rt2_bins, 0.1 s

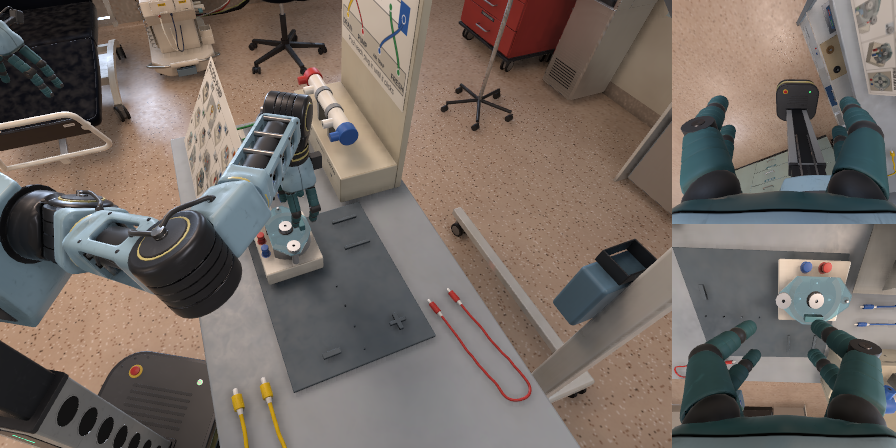R 283 -512 245, 0 1 -100, 84 54 1, 56, tips 19 -36 131, 19 36 131, -19 36 131, -19 -36 131. L 446 138 356, 0 0 -100, 0 -100 0, 112, tips 19 66 131, 19 -66 131, -19 -66 131, -19 66 131. Base. Camera -233 -677 848, 62 10 -78, 16 -99 0

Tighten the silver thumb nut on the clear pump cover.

1 128 128 128 128 128 128 127 128 128 128 128 128 128 128 128 128 128 128 128 128 128 128 128 128 128 0 128 128 128 128 128 128 128 128 128 128 128 128 128 128 128
